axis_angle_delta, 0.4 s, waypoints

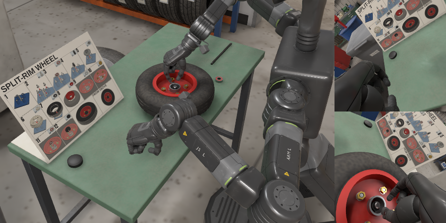R 456 -18 112, 0 0 -100, 82 58 0, 6, tips 16 32 124, 15 63 125, 6 44 74, -10 40 66, -21 39 60. L 372 421 169, 1 0 -100, -100 0 -1, 9, tips 18 -30 106, 18 -65 108, 6 -43 74, -10 -40 66, -22 -39 59. Base. Camera 42 1039 940, 29 -69 -66, -92 -39 0

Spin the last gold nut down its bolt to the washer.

right position: 2.1 -2.9 -0.9; rotation: -0.47 0.88 0.05 0.1; gripper: 0.8; thumb: -0.1 -0.2 0.0; index: 0.0 0.0 0.0; middle: 0.0 0.0 0.0; ring: 0.0 0.0 0.0; little: 0.0 0.0 0.0
left position: 0.1 0.0 0.0; gripper: 1.0; thumb: 0.0 0.0 0.0; index: 0.0 0.1 0.0; middle: 0.0 0.0 0.0; ring: 0.0 0.0 -0.1; little: 0.0 0.0 -0.1
base: 0.0 0.0 0.0
